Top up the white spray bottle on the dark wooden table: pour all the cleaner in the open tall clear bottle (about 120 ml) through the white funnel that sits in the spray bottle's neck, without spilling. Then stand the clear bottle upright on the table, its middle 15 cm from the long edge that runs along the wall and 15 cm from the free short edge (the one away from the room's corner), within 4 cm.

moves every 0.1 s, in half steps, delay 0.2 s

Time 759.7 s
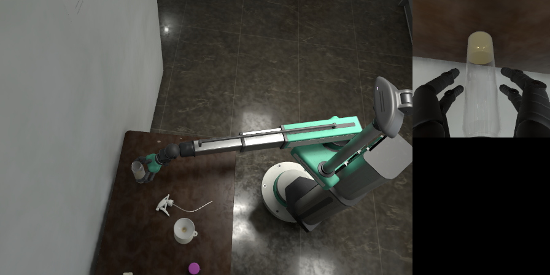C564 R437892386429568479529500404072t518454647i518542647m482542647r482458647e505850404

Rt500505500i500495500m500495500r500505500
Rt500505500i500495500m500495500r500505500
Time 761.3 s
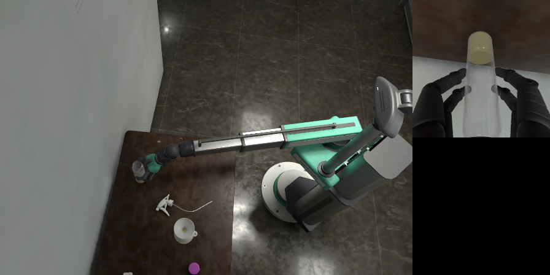C564 R437892386429568479529500404046t519469646i518530646m482526646r482473646e505850404

R500486500e500486500
R500468500e500468500
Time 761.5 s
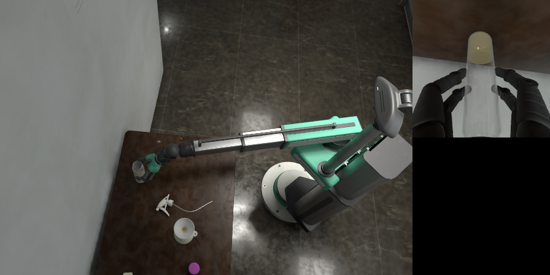C564 R437892386429567479529500404045t519469646i518530646m482526646r482473646e505850404

R502450500e502458500
R502442500e506456501
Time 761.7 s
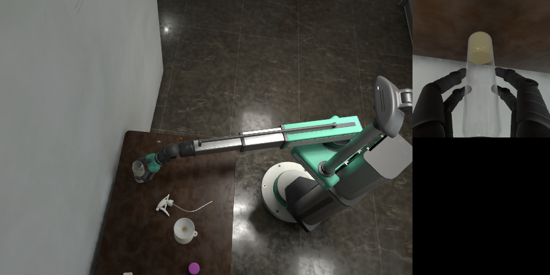C564 R437889386429567479529500404045t519469646i518530646m482526646r482473646e505847404

R500444500e506456501
R500448500e502456500
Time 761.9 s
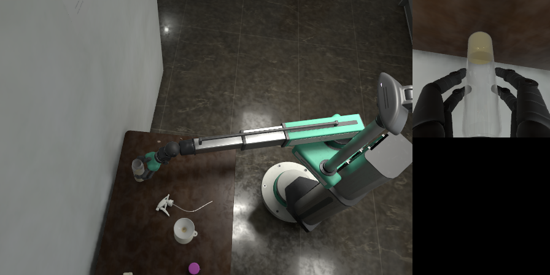C564 R437883386428566478529500404045t519469646i518530646m482526646r482473646e506842404

R500452500e500456500
R500452500e498456500
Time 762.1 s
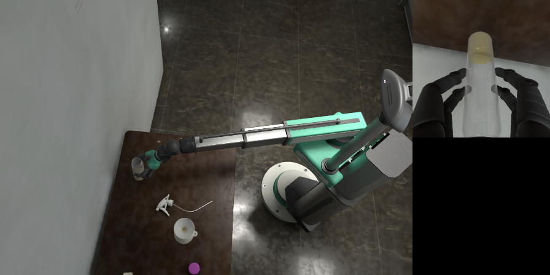C564 R437878386428566478529500404045t519469646i518530646m482526646r482473646e506837404

R500462500e494458499
R500478500e494472499
